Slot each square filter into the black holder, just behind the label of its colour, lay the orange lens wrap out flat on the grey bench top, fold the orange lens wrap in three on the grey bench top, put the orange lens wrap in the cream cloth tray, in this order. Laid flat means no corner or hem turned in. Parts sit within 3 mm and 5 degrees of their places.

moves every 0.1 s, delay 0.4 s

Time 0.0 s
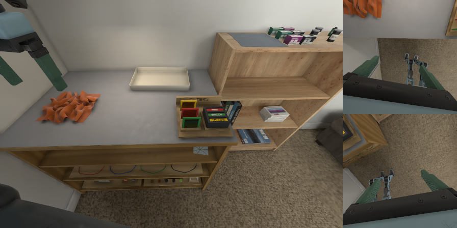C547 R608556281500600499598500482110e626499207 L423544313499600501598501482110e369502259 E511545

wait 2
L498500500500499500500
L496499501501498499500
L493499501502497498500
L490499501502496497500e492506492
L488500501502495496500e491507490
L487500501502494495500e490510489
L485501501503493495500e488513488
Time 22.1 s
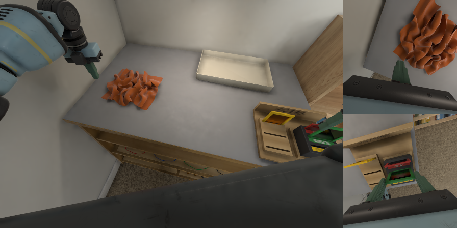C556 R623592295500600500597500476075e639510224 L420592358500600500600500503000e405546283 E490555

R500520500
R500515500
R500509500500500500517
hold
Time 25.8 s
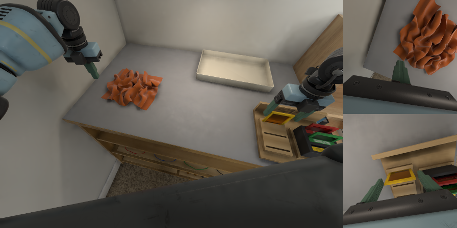C556 R597604316500600500597500477092e642549252 L420592358500600500600500503000e405546283 E490555

hold
hold
R500496500
R500489500
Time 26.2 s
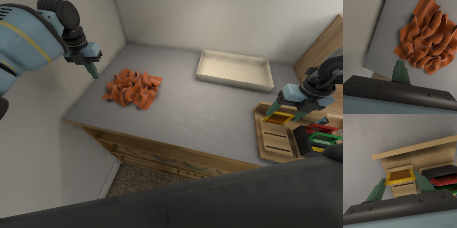C556 R597604316500600500597500477075e642549252 L420592358500600500600500503000e405546283 E490555

R501479500
R501470500
R500461500
R501457498
R508464491
R515475482
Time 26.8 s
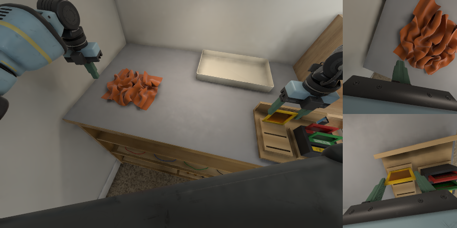C556 R597599316500600500597500477075e642548252 L420592358500600500600500503000e405546283 E490555

R520486475e506440460
R522495472e501443455
R525499470e496451452
R528500466
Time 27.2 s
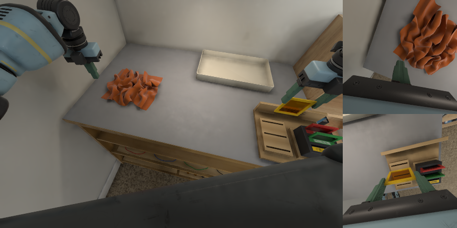C556 R600581313500600500597500477075e643539248 L420592358500600500600500503000e405546283 E490555

R529502464
R527506466
R522513473
R513521484
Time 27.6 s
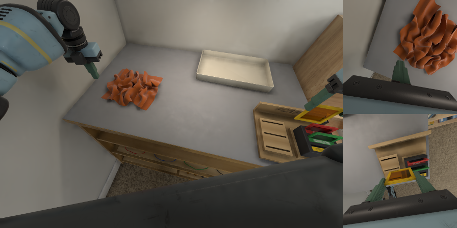C556 R610579301500600500597500477075e642517228 L420592358500600500600500503000e405546283 E490555

R506524494
R502518499
R500510500
R500504500
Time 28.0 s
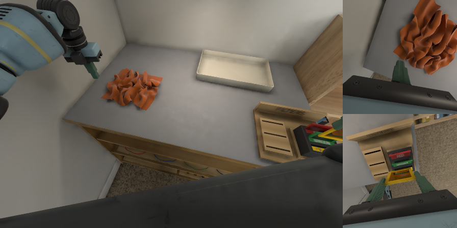C556 R619582289499600500597501477075e638511216 L420592358500600500600500503000e405546283 E490555

hold
hold
hold
R500501499
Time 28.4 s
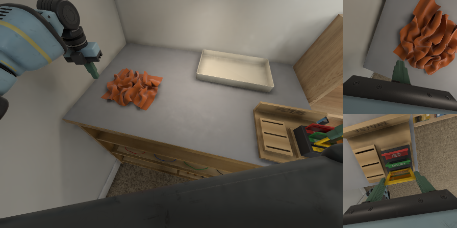C556 R621590287500600500597500477075e639511216 L420592358500600500600500503000e405546283 E490555

R500503499
R500504499
R499505500
R499505500
R500505500
R500503500
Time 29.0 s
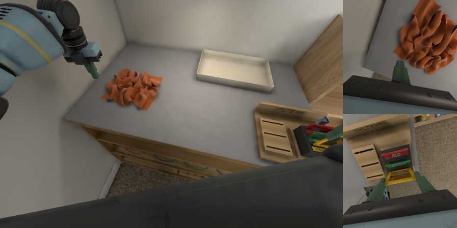C556 R621591287500600500597500477075e639511216 L420592358500600500600500503000e405546283 E490555

R500501500500501500500
hold
hold
R500507500
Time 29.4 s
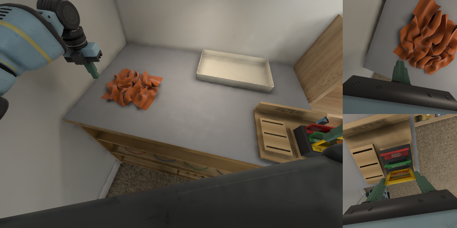C556 R621593286500600500597500477075e639511216 L420592358500600500600500503000e405546283 E490555

R500515500
R500520500
R500520500
R500515500
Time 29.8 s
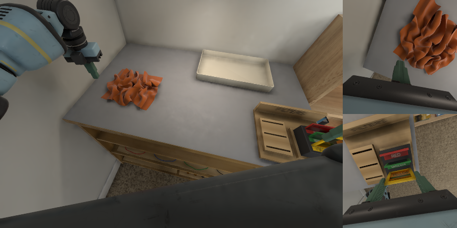C556 R621593287500600500597500476075e639512217 L420592358500600500600500503000e405546283 E490555

R500508500500500499517
R500503500
R500501500
hold
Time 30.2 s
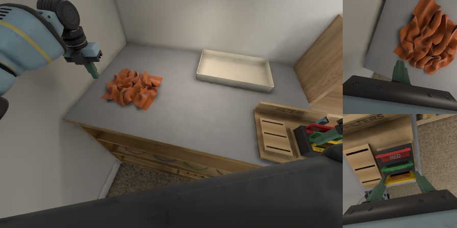C556 R621602287500600500597500476075e640514220 L420592358500600500600500503000e405546283 E490555

hold
hold
R500493500
R500485500
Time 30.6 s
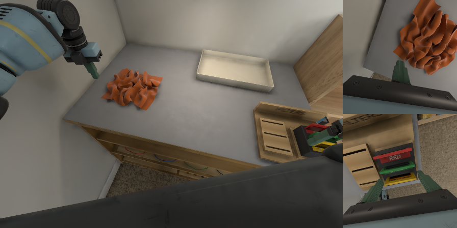C556 R621603287500600500597499476092e640514220 L420592358500600500600500503000e405546283 E490555

R499475500e498497489
R495469502
R485472506
R474480510500501501500
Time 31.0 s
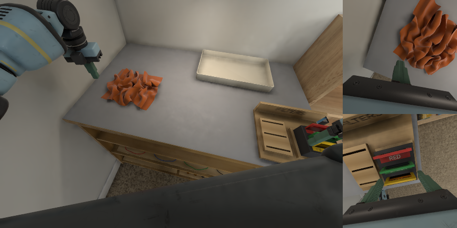C556 R621602287501600500597499476092e640513220 L420592358500600500600500503000e405546283 E490555

R462491514
R453499517
R450502519500501500500
R450502519
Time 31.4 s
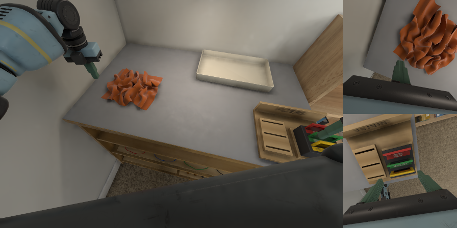C556 R616589288501600500597499476092e640513219 L420592358500600500600500503000e405546283 E490555

R454502517500501501500
R458502516500501501500
R458503516500502501500e484570556
R454503517e473562559
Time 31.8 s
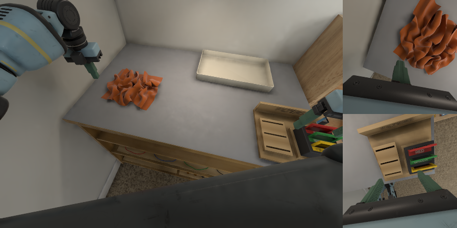C556 R597588296501600500597499475092e643526238 L420592358500600500600500503000e405546283 E490555

R450502518500501500500e465542560
R448502518e463523556
R448502519e462507551
R449502519500501500500e464496545
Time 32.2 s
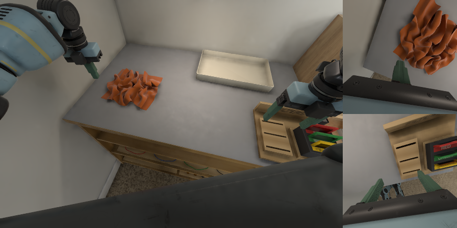C556 R578589303499600500596501472092e637555262 L420592358500600500600500503000e405546283 E490555

R450502518500501500491e464488541
R450502518500501501500e462484537
R450502519500501501484e462481533
R449501519501501501500e459482530
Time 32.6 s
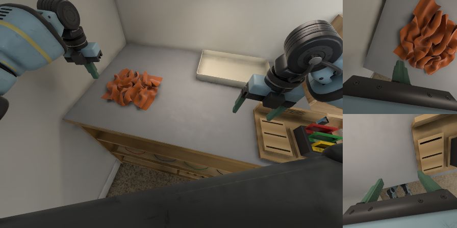C556 R556590311500600500596500472092e621560284 L420592358500600500600500503000e405546283 E490555

R449502519501501501487e455490527
R450502519500501501500
R450502519500502501487
R450502519
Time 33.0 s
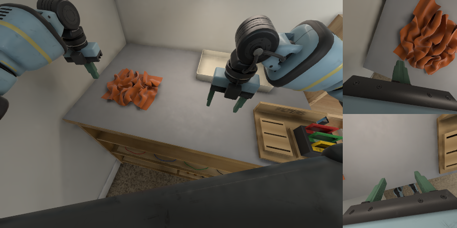C556 R537591318500600499595499470069e609554296 L420592358500600500600500503000e405546283 E490555

R449503518501501501487
R449502518
R450502519500501500487
R450502520
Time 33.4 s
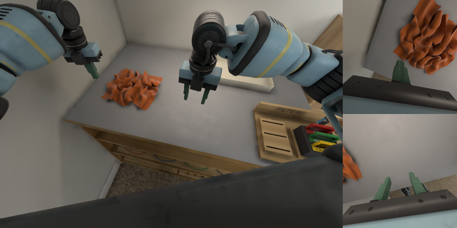C556 R512591327500600500595500468043e583551308 L420592358500600500600500503000e405546283 E490555

R450503519501501501490
R453502518
R460502515501501501495
R471502511
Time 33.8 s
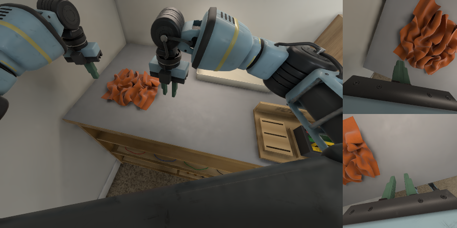C556 R491592335501600500594499466017e559549311 L420592358500600500600500503000e405546283 E490555

R483501507
R493500503
R499500501500500501500
hold
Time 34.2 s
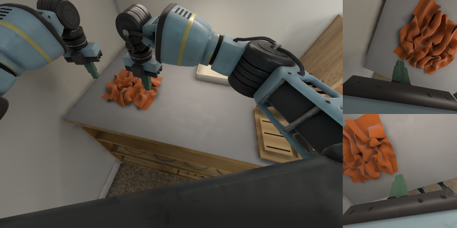C556 R472593342501600500594499465000e539547308 L420592358500600500600500503000e405546283 E490555

hold
hold
R500507500 L499507500
R500516499500501500500 L498517500
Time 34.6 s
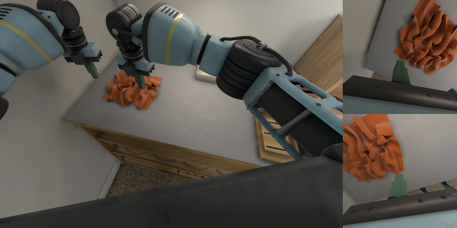C556 R469593343500600500593500465000e537546307 L420592358500600500600500503000e405546283 E490555

R500528499500502500500 L497530499500501500500
R500536498500502500500 L496538499
R501539498499502500500 L496541499
R501537499 L498538500
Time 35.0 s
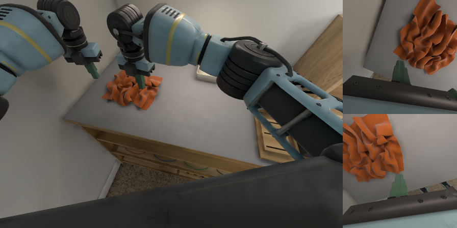C556 R469594343500600500594500465000e537547308 L419593358500600500600500503000e405547283 E490555

R500534499 L499534500
R500529499 L500529500
R500521500 L500521500
R500513500 L500513500
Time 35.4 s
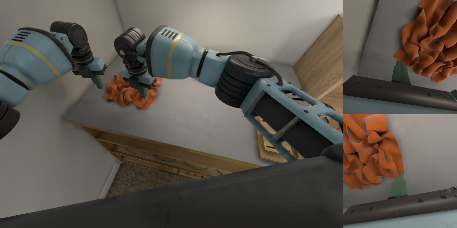C556 R469608342500600500592500462000e538554307 L418608358500600500600500502000e405554282 E490555

R500506500
hold
hold
R501505499
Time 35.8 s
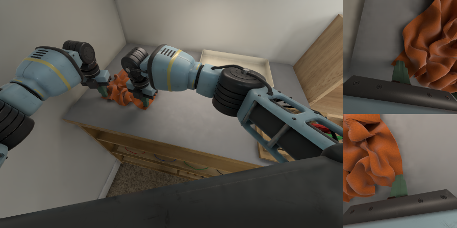C556 R469621342500600500592500462000e537561305 L418620358500600500600500502000e407560282 E490555

R506504497 L501505499
R514503494500499499500 L502504498
R525503489500498499500 L504504497499498500500
R534503485499498499500 L506503496499497500500
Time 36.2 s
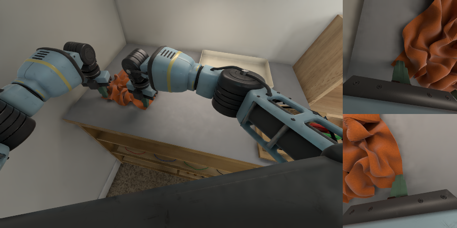C556 R469621342499600500592501462000e537561306 L418620358500600501600500502000e407560282 E490555

R539503483499497499500 L507503496499497499500
R541503482499497499500 L507503496499497499500
R541503481499497499500 L507503495499497500500
R541503481499497499500 L508503495499497500500
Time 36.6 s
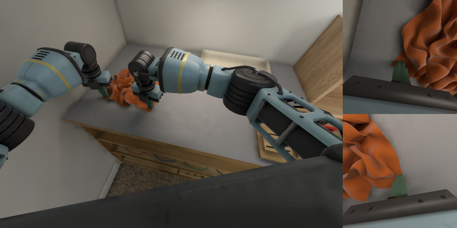C556 R476621339499600501593501463000e545562308 L419620357500600500600500504000e406561282 E490555

R541503481499497499500 L508503496500497500500
R541503481499497499500 L507503496500497500500
R541503481499497499500 L507503496499497499500
R541502481499497499500 L507503495499497499500
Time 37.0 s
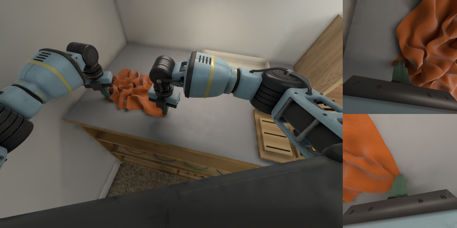C556 R495621330499600501595501468000e569564308 L422620356500600500600500509000e405562281 E490555

R542502481499497499500 L508503495499497500500
R541503481500497499500 L507503495499497500500
R541503481500497499500 L510503495499497500500
R541503482499498499500 L513503493499497500500
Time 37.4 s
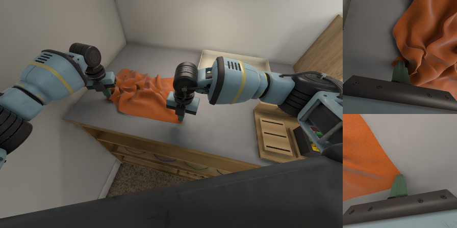C556 R510621323499600500596501472000e583564306 L424620355500600500599500513000e404562280 E490555

R542503483499498499500 L521503489
R543502483 L527503485
R543502483 L534503482499499500500
R542502485 L538502480
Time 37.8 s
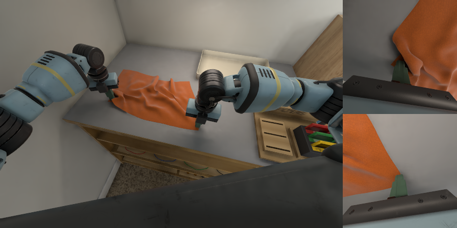C556 R527621316499600501597501476000e600563299 L428620353500600500598500517000e404563280 E490555

R542502485 L541502480
R541502485 L539502479
R537502485 L532502476
R531502485 L524502474
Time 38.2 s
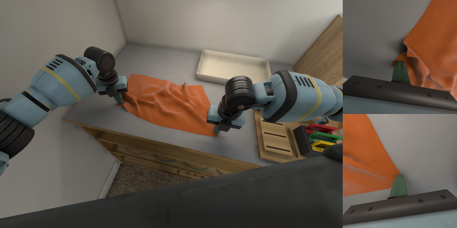C556 R544621309500600501597501477000e617560289 L440620346500600500598500519000e404566279 E490555

R522502485 L513502470
R515502486 L504502467
R511502486 L498502467
R509502487 L497502469
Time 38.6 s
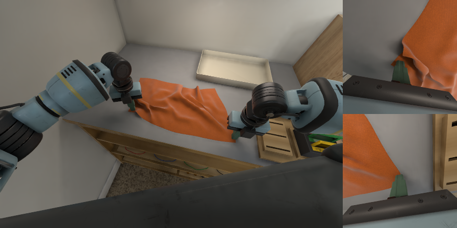C556 R560621303500600501597500477000e630556275 L455620337500600500598500519000e406569279 E490555

R506502490 L497503476
R504502493 L498503484
L498503492
hold
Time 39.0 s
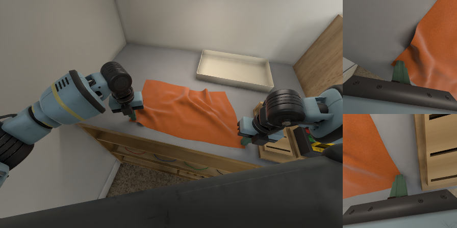C556 R566621297500600501597500477000e635553266 L457620324500600500598500519000e400572274 E490555

L499503498499500500500
hold
R500499500
R501492500
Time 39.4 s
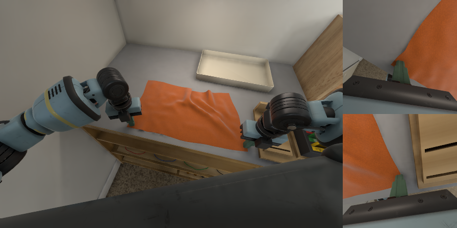C556 R567621295500600501597500477000e637552264 L456620319500600500598500519000e396574271 E490555

R501484501
R500474505
R499468513499499500500
R498474527499498500500
R497484540500497500500
R497493549500496500500
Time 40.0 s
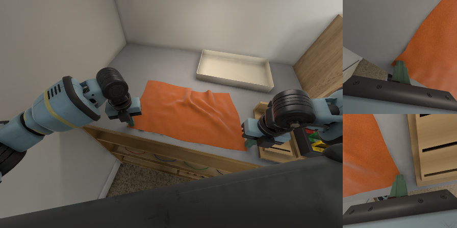C556 R567616295500600500597500477000e637550264 L456620319500600500598500519000e396574271 E490555

R497497553500495499500
R497498555500495499500e479503530
R496499555500496500500e478500529
R497499555501496500500
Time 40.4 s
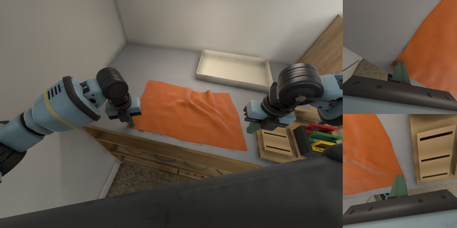C556 R567606308500600500598500481000e633551272 L456620319500600500598500519000e396574271 E490555

R497499555501495499500
R497499553501495499500
R498499548501496500500
R499499536
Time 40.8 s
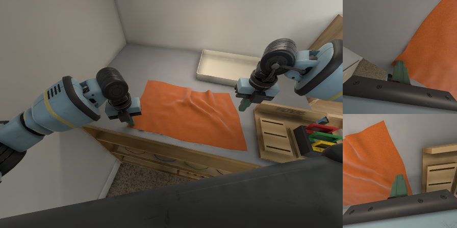C556 R565605331500600499599500487000e623552284 L456620319500600500598500519000e396574271 E490555

R499500523501498499500
R499500511
hold
hold
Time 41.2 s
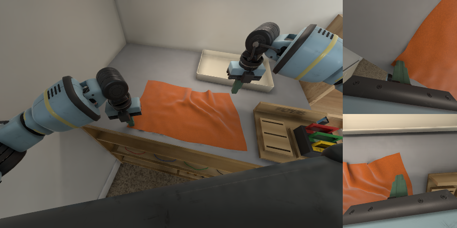C556 R564605353500600499600500494000e612552294 L456620319500600500598500519000e396574271 E490555

R501501501
R501506502500499501500
R500513502
R500521503501498500500
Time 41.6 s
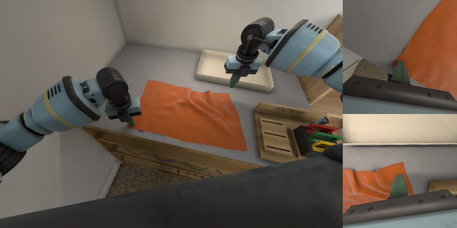C556 R563604357501600499600499495000e610552296 L456620319500600500598500519000e396574271 E490555

R500526503501498500500
R500527502
R500525500
R500519500
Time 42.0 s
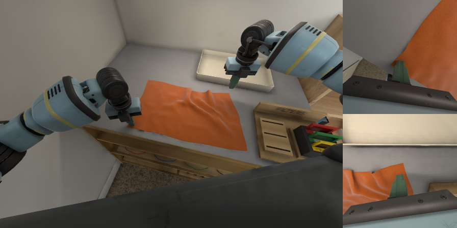C556 R564607357500600499600500496000e610553296 L456620319500600500598500519000e396574271 E490555

R500513500
R500506500
hold
hold
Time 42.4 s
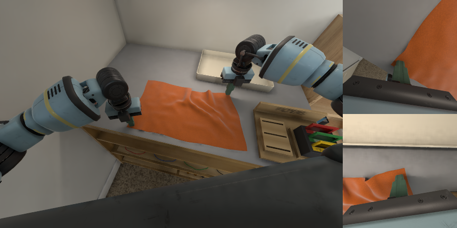C556 R564618358500600500600500498000e609558295 L456620319500600500598500519000e396574271 E490555

R502504500
R507503500499503500500
R515503500499506500500 L500502498
R521504500500507500500
R524504500500508500500 L499503498
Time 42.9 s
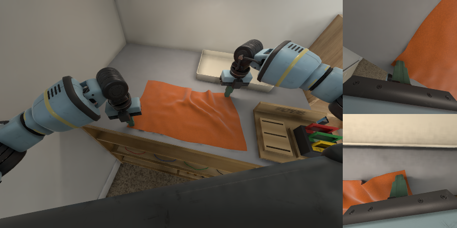C556 R564621358500600501600500498000e609559295 L456620319500600500598500519000e396574271 E490555

R525503500499509500500 L499503498
R524503500499509499500
R519503500500507499500
R512503500500504499500 L499503498
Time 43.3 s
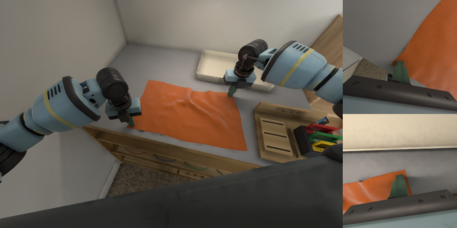C556 R570621358499600500599501490000e612558293 L456620319500600500598500519000e396574271 E490555

hold
hold
R502504499
hold
